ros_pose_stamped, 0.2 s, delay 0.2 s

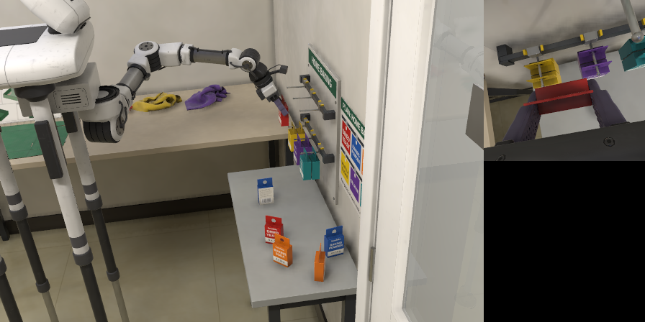R 845 206 331, 50 -2 -87, -4 -100 0, 55. Base. Camera 506 -1520 1093, 9 87 -48, 99 -14 -7
pose: {position: {x: 0.8452, y: 0.2055, z: 0.3305}, orientation: {x: 0.966, y: -0.018, z: 0.258, w: 0.005}}
gripper: {position: 0.0552}
base: {forward: 0.0000, left: 0.0000, turn_left: 0.000}

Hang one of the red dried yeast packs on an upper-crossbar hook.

pose: {position: {x: 0.8538, y: 0.2527, z: 0.3619}, orientation: {x: 0.966, y: -0.011, z: 0.257, w: 0.004}}
gripper: {position: 0.0530}
